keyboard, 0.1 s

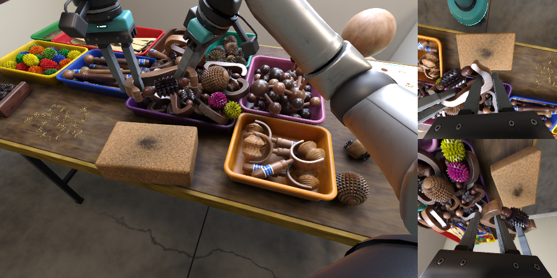R -54 268 427, -44 87 23, -56 -6 -83, 33. L -165 270 376, 6 100 -2, -100 6 1, 24. Camera 492, 0 77 64, 100 0 0

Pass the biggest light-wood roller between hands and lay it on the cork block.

R> z10 L> x24
